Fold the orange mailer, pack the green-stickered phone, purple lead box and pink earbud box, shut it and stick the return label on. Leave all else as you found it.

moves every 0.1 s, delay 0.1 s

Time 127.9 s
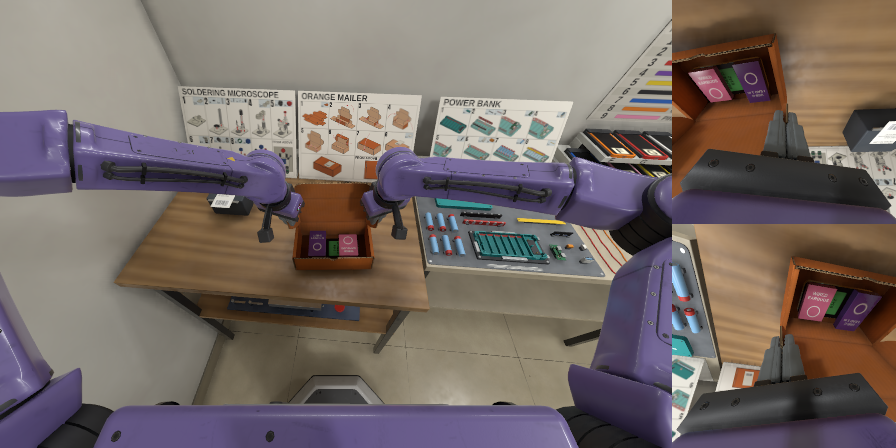C551 R522623350495594533404504472006e597554294 L468623349504594533403496525006e411526286 E500552

R491505495507525505500e490493504 L509505496508475495500
R492507494511521505500 L508507495511479495500
R494509492516516505500 L506509493516484496500
R496512491520510504500 L503512491520490497500e555478482
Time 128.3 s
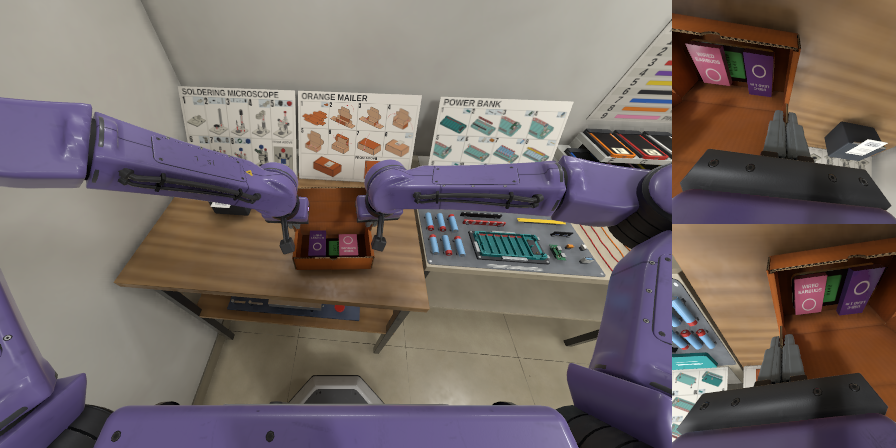C551 R520624349500591542400501498006e594551295 L471624348499591542400500498006e424519283 E500552

R497513490522506503500 L502513490522495498500e550485486
R498511491519502503500 L501511491518498499500e533494494
R498507493513501502514 L501508493513499499500e518500500
R498500492507500501500
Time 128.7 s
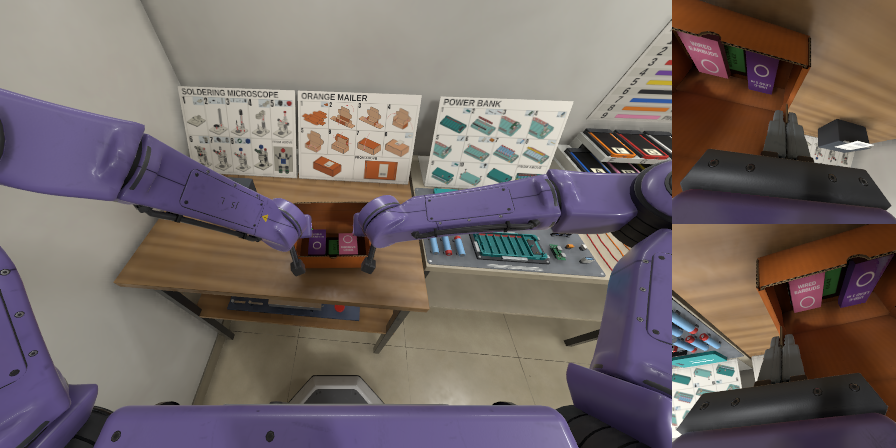C551 R519627346501579561400497504007e594552295 L471628345497579561400502492006e436516280 E500552

R499491489
R500477480500500501500
R503466472498500503500e516484482
R508468475493500508500
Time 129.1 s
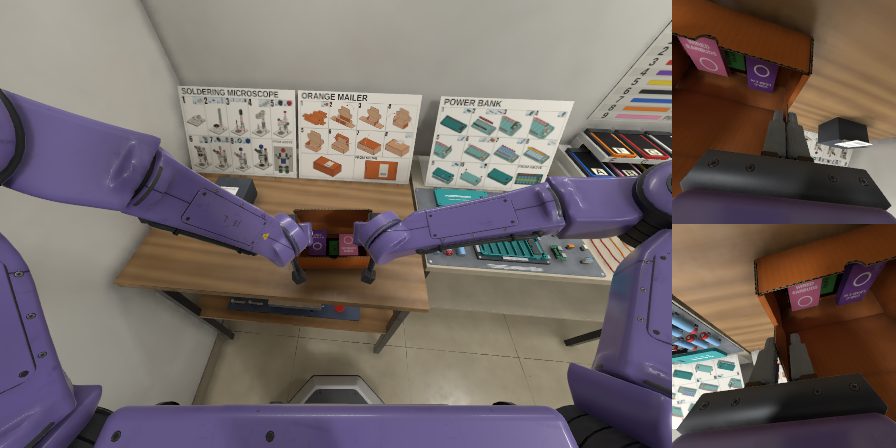C551 R519624341500577564400496504020e596549292 L471628344497577564400503492006e437516279 E500552

R513476484489500514500
R517485493485500518500
R519489498483500520500
R519491499483500521500
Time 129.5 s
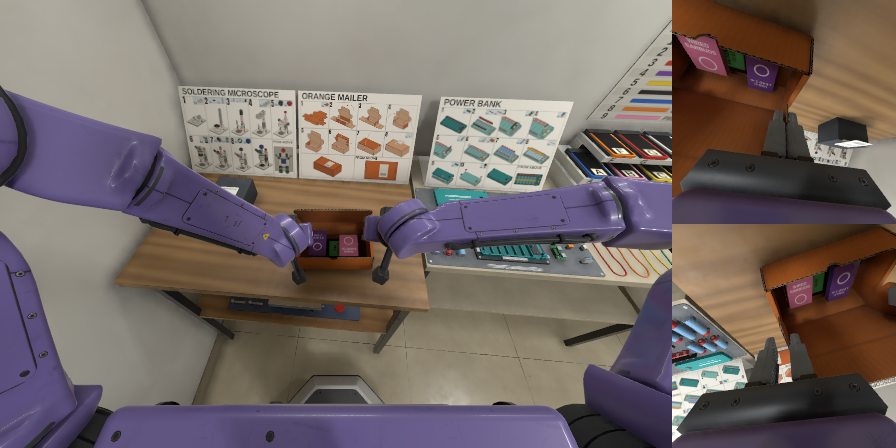C551 R523617336489583555402483506020e609551283 L471628344497577564400503492006e437516280 E500552

R519491499483500521504
R519491500483501521500
R519491500482500521500
R519491500482500521500
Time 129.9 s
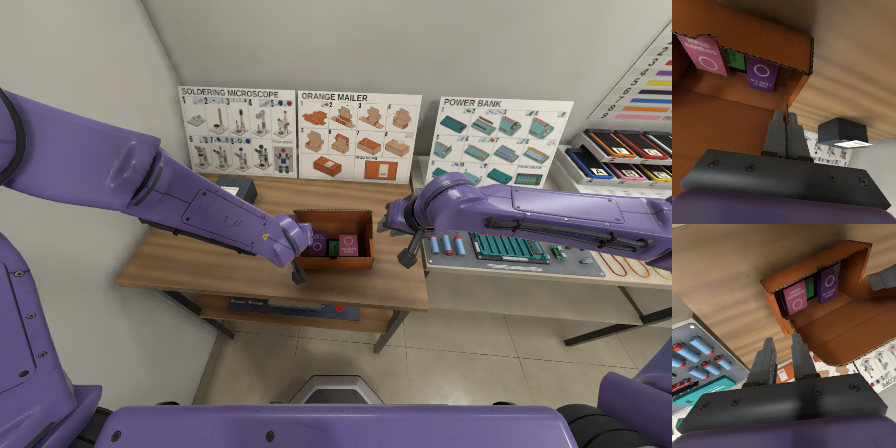C551 R528614336470587539408463511024e619558273 L471628344497577564400503492006e437516280 E500552

R519491499482500521500
R519491499483500521500
R520491499483501521504
R520492499483501521500
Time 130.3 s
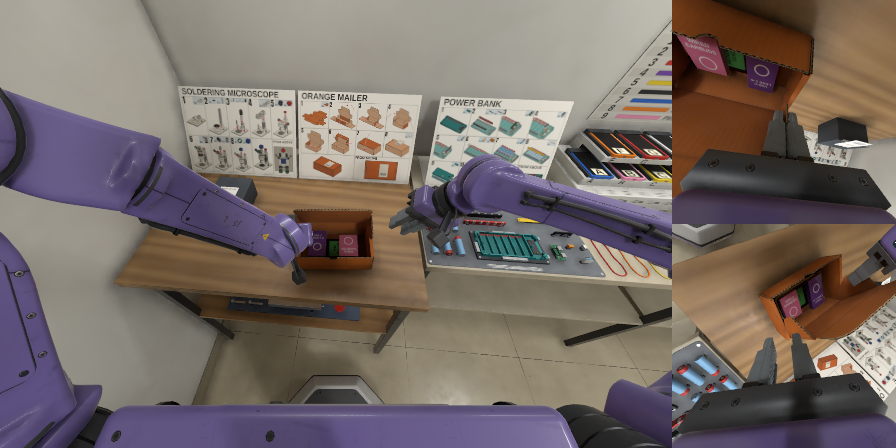C551 R534611336450584523418446520024e624563265 L471628344497577564400503492006e437516280 E500552

R519491499483500521500
R517492500483500521500
R514492501483500521500
R506493502483500520500
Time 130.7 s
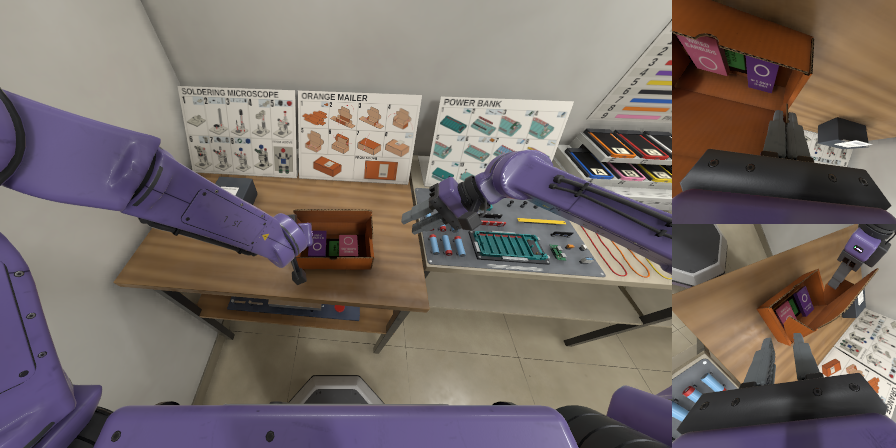C551 R540609335433573508432434531028e626567262 L471628344497577564400503492006e437516280 E500552

R498494504483500520500e497509510
R491495505482500521500
R488496506482500521500
R486495507483500521500
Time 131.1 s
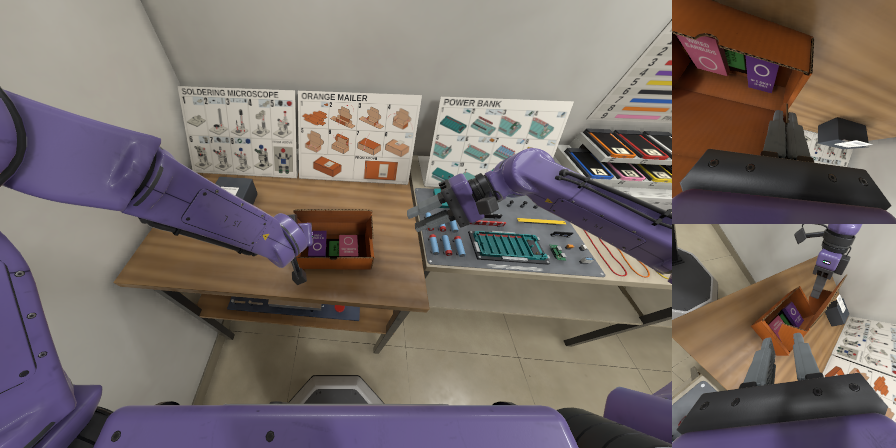C551 R540607336418557496447428545028e625569266 L471628344497577564400503492006e437516280 E500552

R486495507483501521500
R486495507483501521500
R487496506483501521500
R487496506483500521500
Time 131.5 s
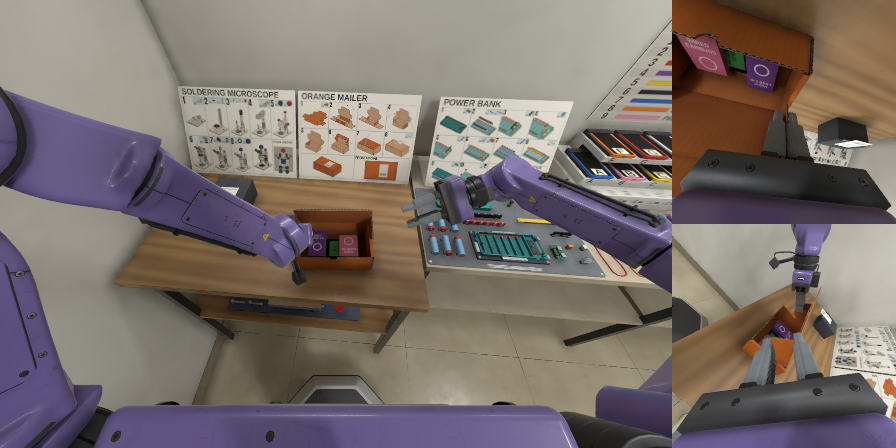C551 R536605339407536488464427559028e622572271 L471628344497577564400503492006e437516280 E500552

R487496506483500521500
R487496507483500521500
R486496507483501521500
R485498506483501520500
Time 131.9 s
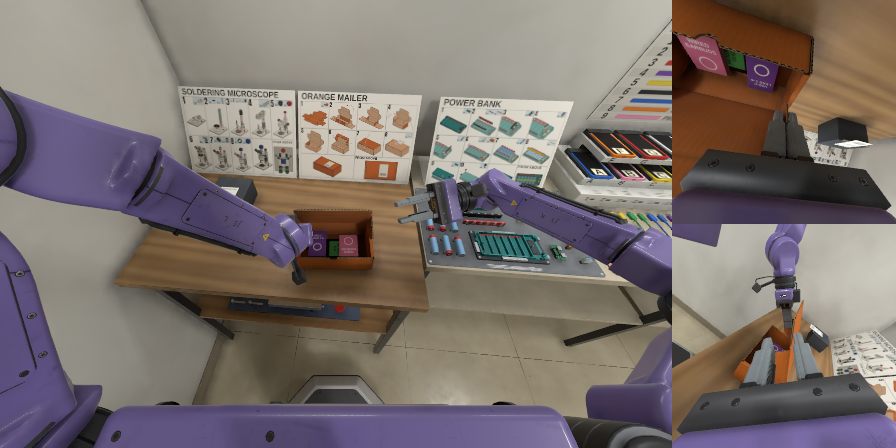C551 R532604340402511483480433571028e619577277 L471628344497577564400503492006e437516280 E500552

R484501506483501520503
R483506505484501519500
R483509505485500518500
R487508503489501513500
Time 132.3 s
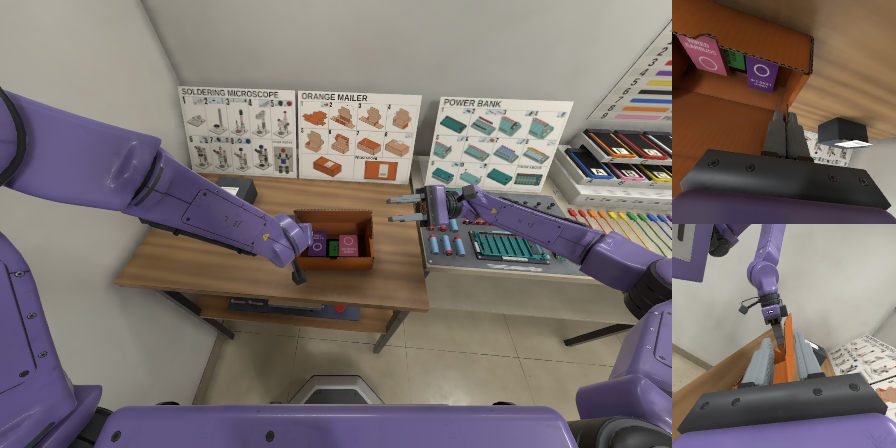C551 R527605342402487484494444583031e615583281 L471628344497577564400503492006e437516280 E500552

hold
hold
hold
hold
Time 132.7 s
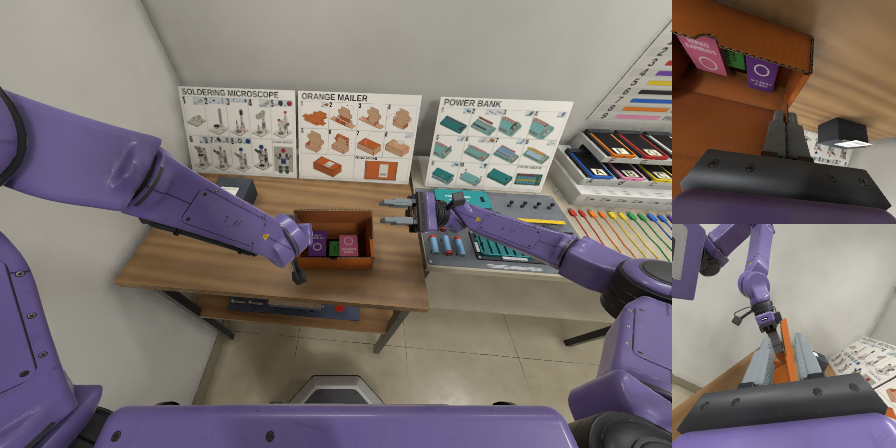C551 R524606343404478486499450587031e613585283 L471628344497577564400503492006e437516280 E500552

hold
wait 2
R481496498501501500500
R464493496502502500500e494501507
R456491494e492502509
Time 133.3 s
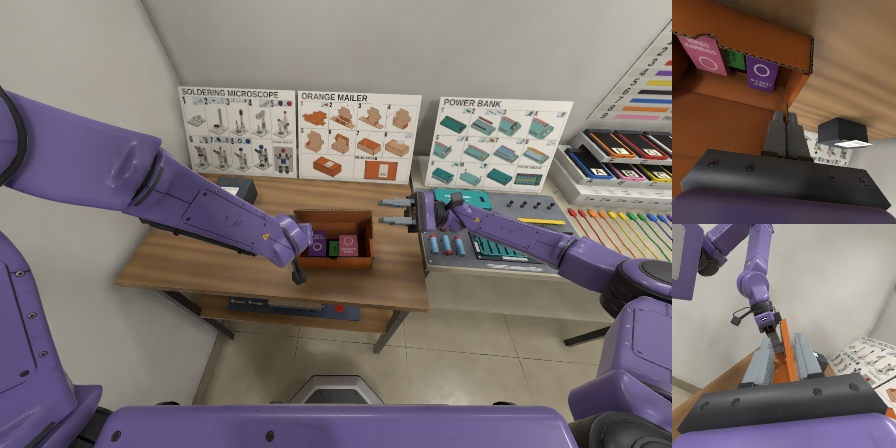C551 R520605342403478486500450586031e612585283 L471628344497577564400503492006e437516280 E500552

R461492495
R473495497
R483497498500501500500
R491498499
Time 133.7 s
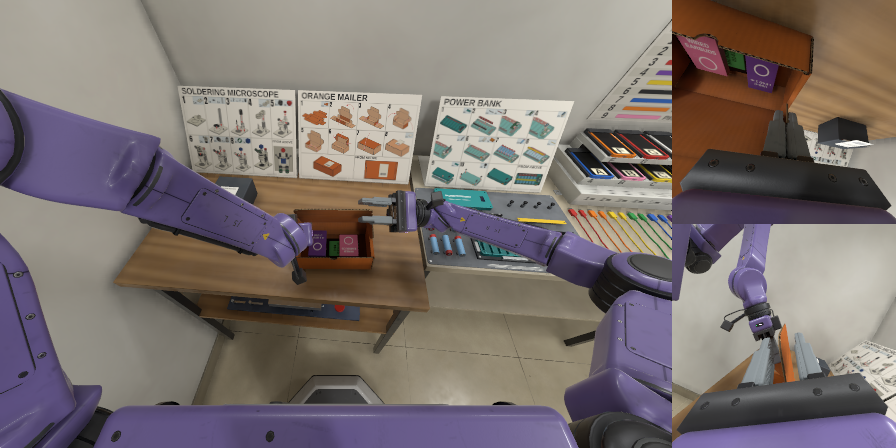C551 R510603341403478487500449586031e611585285 L471628344497577564400503492006e437516280 E500552

hold
hold
R500500501500500500469
hold
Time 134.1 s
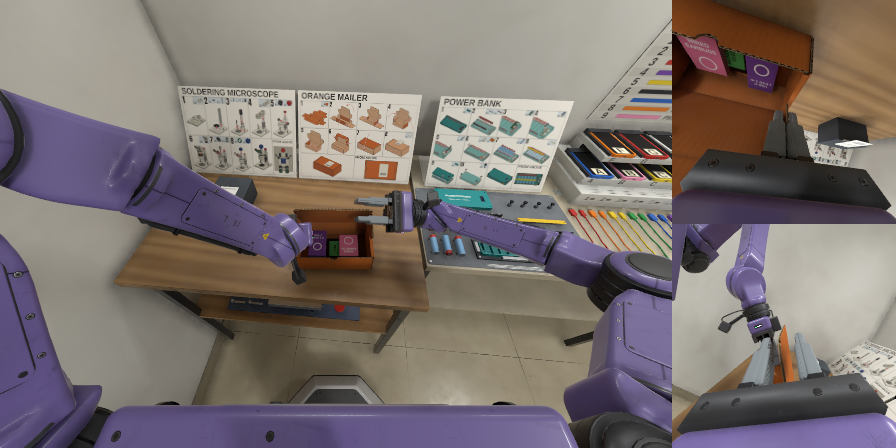C551 R509603341403478488501449586014e610585286 L471628344497577564400503492006e437516280 E500552

hold
hold
L500501500500500500510
L500501500500500500504
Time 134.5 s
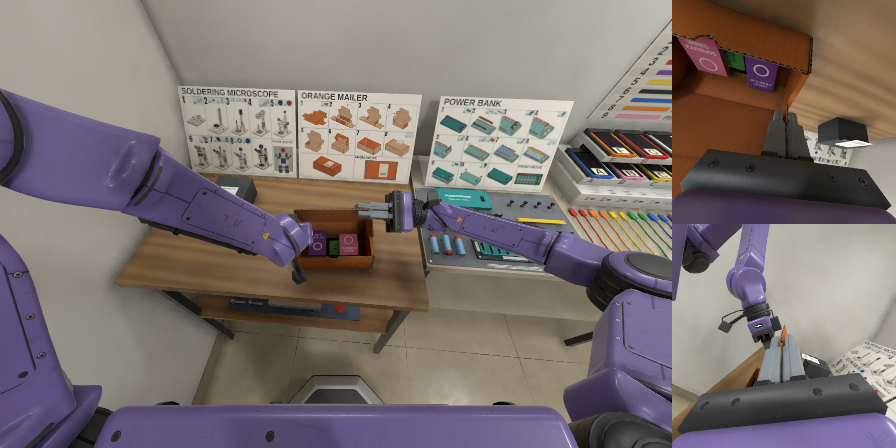C551 R509603341403478487501449586006e610586286 L471628344497577564400503492006e437516280 E500552

hold
hold
R499500499501500500500 L500498498500500500510
R499501498504500500500 L501483486
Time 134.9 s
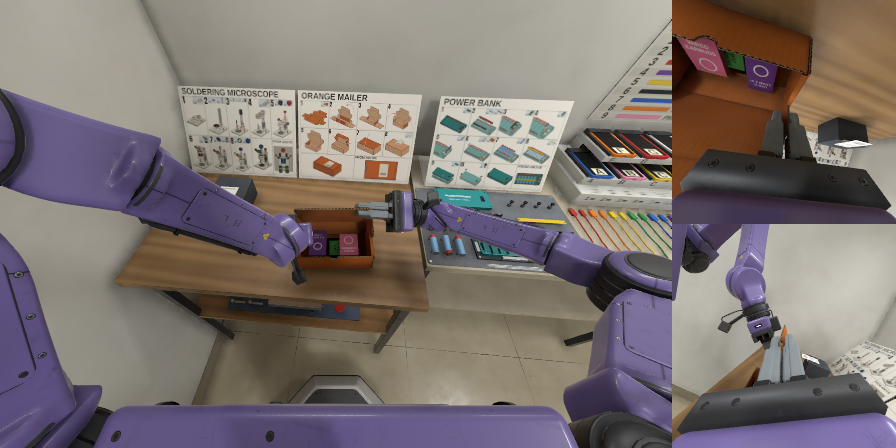C551 R509603341403478488501449586006e610585286 L471628344497577564400503492010e437516279 E500552

R499502496507500500500 L501468474500501500500e485478467
R500505493514500500500 L497463473498507501500e466480466
R500507490520500500500 L491470481495513503508e450490476
R500509489524500500500 L487479493492519504500e445499484
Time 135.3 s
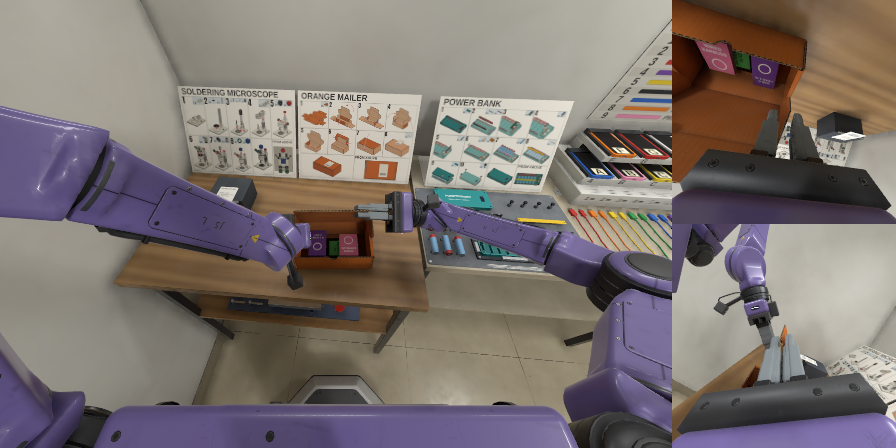C551 R508604340403480485501439579006e610586286 L471619337500578563400502497028e429511271 E500552

R499511490526500500500 L485486501490522505510e448505489
R499512491527500500500 L485488503490524506500e450509491
R499512490527500500500 L485488503490524506510e449515494
R499513490527500500500 L485488503490524506500e446521497
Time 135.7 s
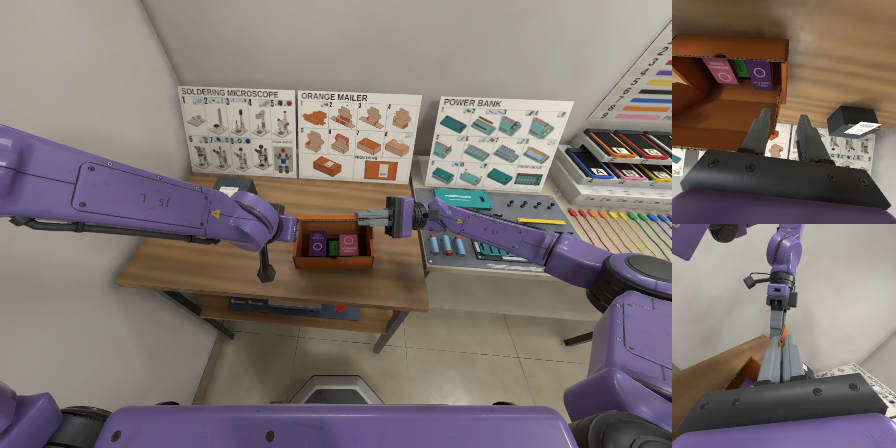C551 R508607336403484480501419559006e610586285 L466614337509584553402497521048e413513267 E500552

R500512491527500500500 L484489504490524506510e446527500
R500513492528500500500 L484489504490525506500
R500514492528499499500 L485488504490525506509
R500513493528499499500 L485488504490525506500
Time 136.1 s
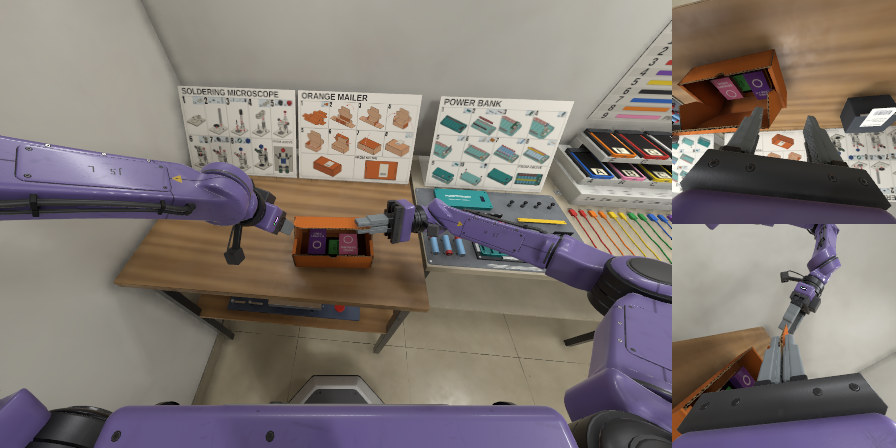C551 R509610334403491477501406534006e611587284 L461611338516590541412494546067e397521268 E500552

R500513494528500499500 L485488503490524506510
R500513495528500500500 L484489504490524506500
R500514496527500500500 L485489504489524506510
R500514497527500500500 L487490503489525506500
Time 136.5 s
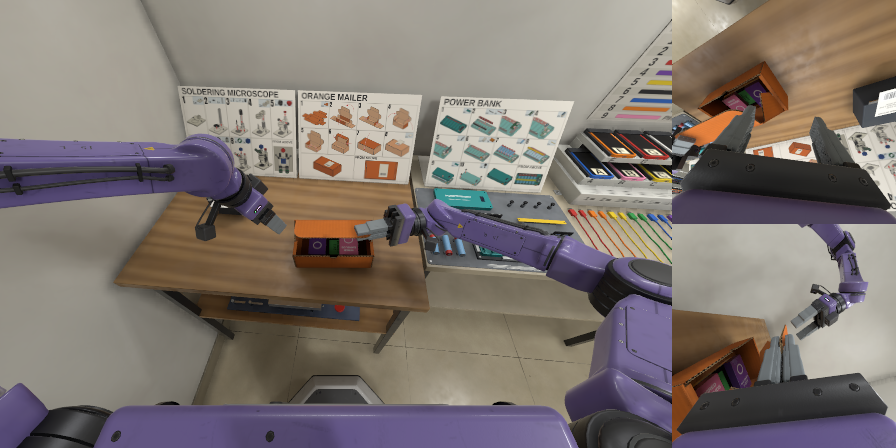C551 R509615332403499475500400505006e612587284 L456607339518595526427495568087e389528269 E500552

R500513497527500500500 L491490503489525506507
R500513498528500499500 L499492502490525506500e506508518
R500513499528500499500e502505496 L506493502490524506500e513505522
R500513500528500499500 L512495501490524506500
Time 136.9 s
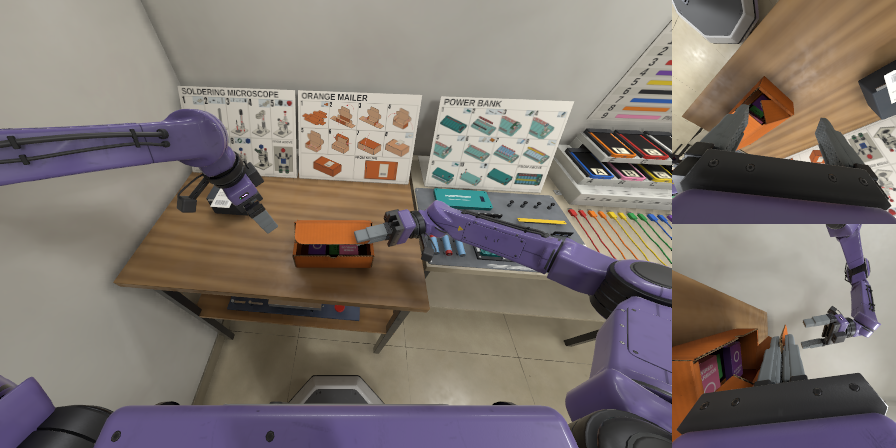C551 R509619331403506476500403476006e612588283 L455604340517598510448500585094e390531274 E500552

R500513501527500500500 L514495501490524506500
R500512502527500500500 L515495501490524506500
R500513502526500500500 L517496501490524506500
R500511502524500500500 L524499502491522506500
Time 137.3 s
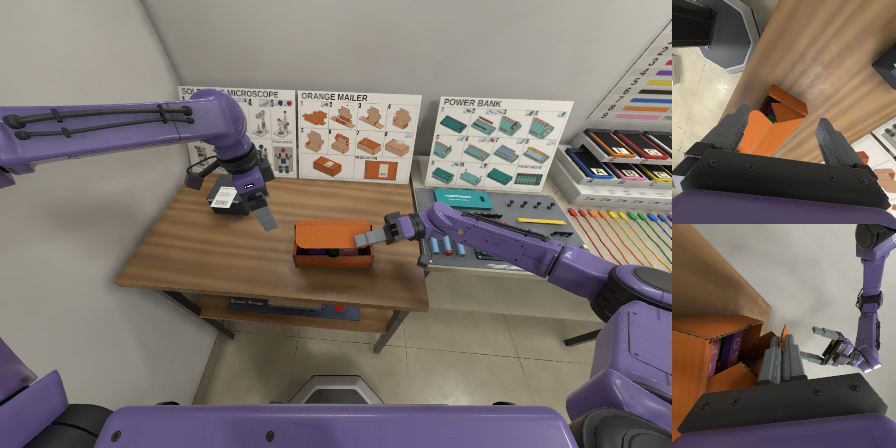C551 R509623332403513479500414449006e613590282 L459603340511599496472507596094e398531282 E500552

R500509502520500499500 L534503503492521505500
L548508505493519505500
R500503501507500500500 L560513506493517504500e557511535
L567518506494513503500e562516534
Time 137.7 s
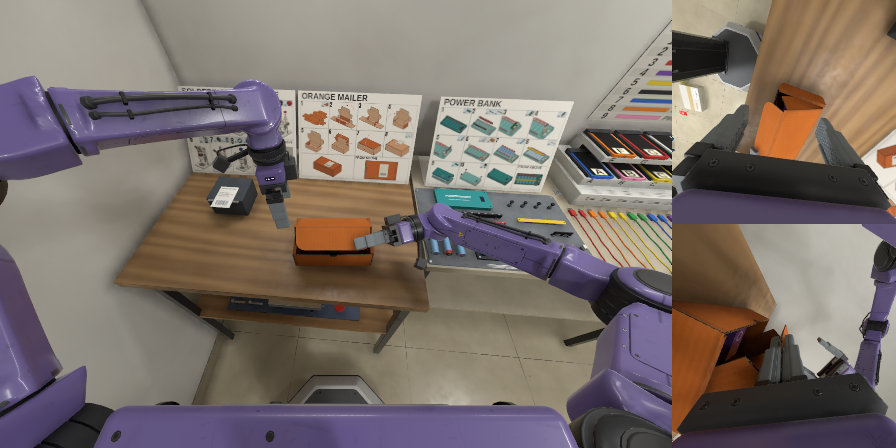C551 R508625332403517481499423436006e613590281 L472605342503599485492515599094e413532292 E500552

R501501501502500500500 L569523507496510502500e562521530
L568528507498506501500e561524525
L563533506
L546539502
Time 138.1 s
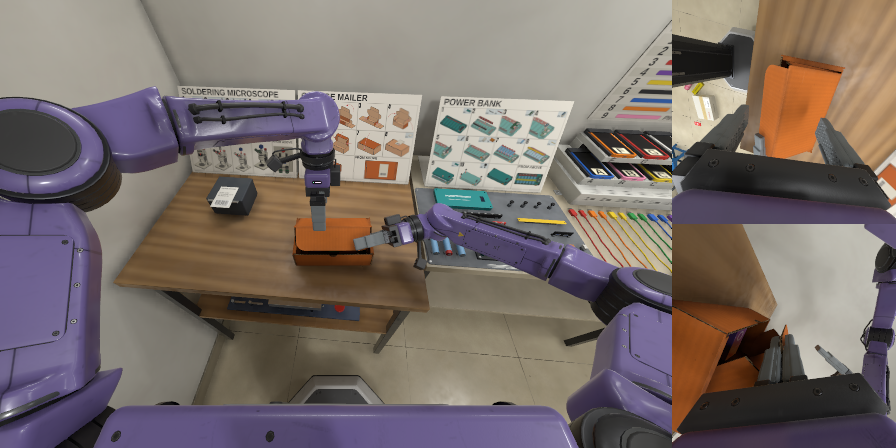C551 R508625332403517481499424435006e613590281 L493612344499598481501519598094e432539300 E500552

R500499500 L526544497
L509539495
L501529496
L499516498
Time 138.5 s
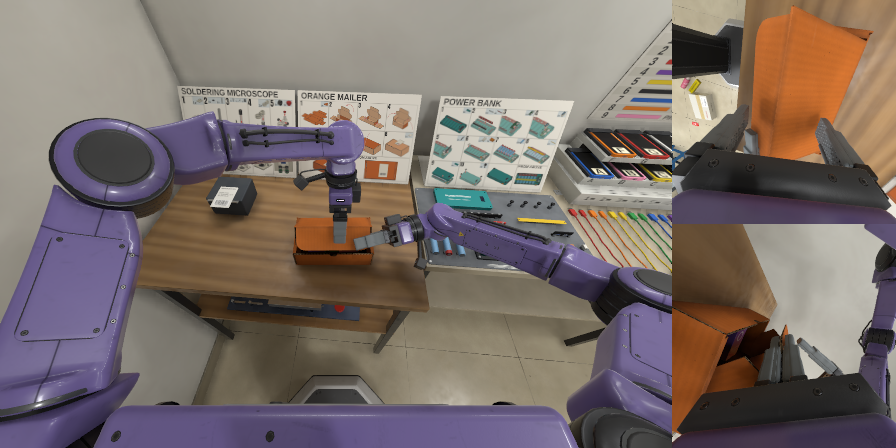C551 R509625332403517481499424435006e613590281 L499624343499598481501519598094e438545303 E500552

hold
hold
L500501500500500500485
hold
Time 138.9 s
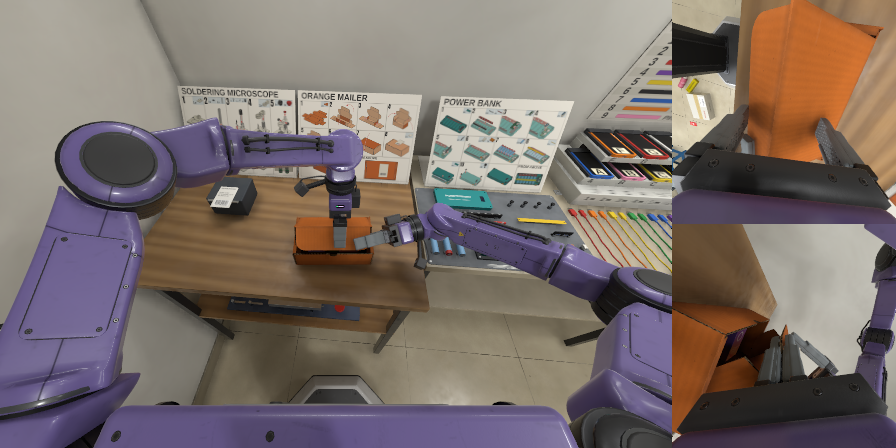C551 R508625332403517481499424435006e613590281 L499626343500598482501518598082e437545303 E500552

hold
L500501499
hold
R500498499
R502497498501500500510
R514494500
